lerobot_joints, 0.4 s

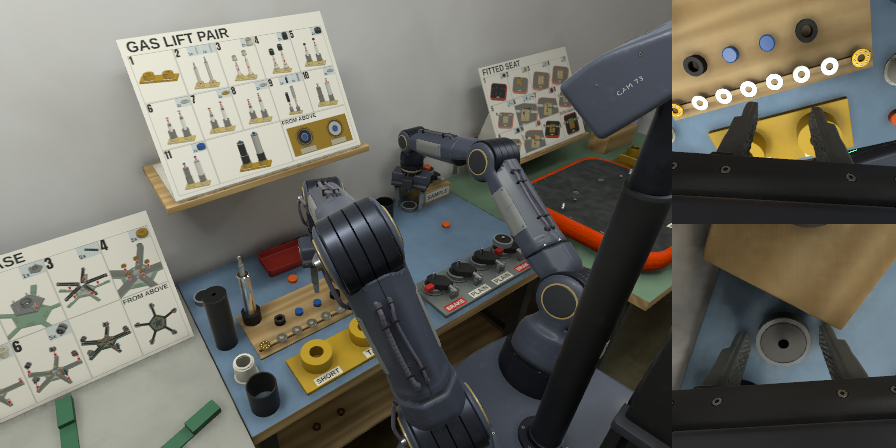R joints 5 55 -16 43 -6 78 51, 635 -358 775, 0 0 -100, -90 -44 0, 65. L joints -21 20 -1 97 -20 71 0, 430 127 873, 0 0 -100, -47 -88 0, 48. Torso joints 334. Base. Camera -136 539 1507, 65 -51 -56, -63 -77 -4
{"right_j1.pos": 4.8, "right_j2.pos": 54.6, "right_j3.pos": -16.2, "right_j4.pos": 43.1, "right_j5.pos": -6.5, "right_j6.pos": 78.4, "right_j7.pos": 51.4, "right_grip.pos": 59, "left_j1.pos": -21.5, "left_j2.pos": 20.2, "left_j3.pos": -0.5, "left_j4.pos": 97.2, "left_j5.pos": -19.5, "left_j6.pos": 71.0, "left_j7.pos": 0.5, "left_grip.pos": 43, "t1.pos": 334.3, "forward.pos": 0.0, "left.pos": 0.0, "turn_left.pos": 0.0}

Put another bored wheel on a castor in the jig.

{"right_j1.pos": 4.9, "right_j2.pos": 54.8, "right_j3.pos": -16.2, "right_j4.pos": 42.9, "right_j5.pos": -6.4, "right_j6.pos": 78.5, "right_j7.pos": 51.3, "right_grip.pos": 36, "left_j1.pos": -21.5, "left_j2.pos": 20.2, "left_j3.pos": -0.5, "left_j4.pos": 97.2, "left_j5.pos": -19.6, "left_j6.pos": 71.0, "left_j7.pos": 0.5, "left_grip.pos": 43, "t1.pos": 334.3, "forward.pos": 0.1, "left.pos": 0.1, "turn_left.pos": 0.0}
